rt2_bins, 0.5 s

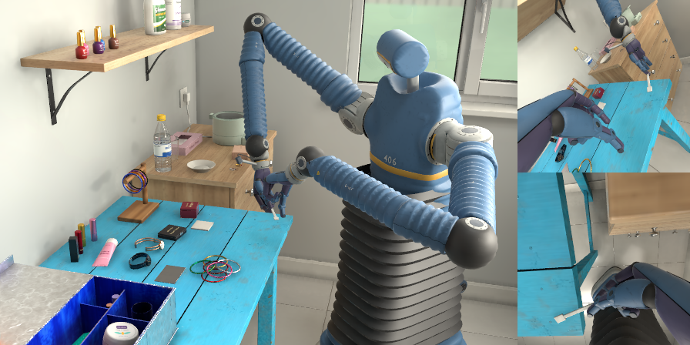R 432 -250 6, 8 90 -42, -4 -42 -91, 6, tips 17 27 144, 15 60 143, 6 35 82, -9 32 71. L 565 -15 119, 5 -17 -98, -25 95 -18, 22, tips 16 -15 144, 15 -67 142, 6 -36 80, -9 -31 71. Camera 1457 1311 838, -49 -79 -35, -85 52 2

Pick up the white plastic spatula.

0 133 141 128 128 128 128 250 128 128 128 128 128 128 128 128 128 128 128 128 128 128 128 128 128 128 211 128 128 128 128 128 128 128 128 128 128 128 128
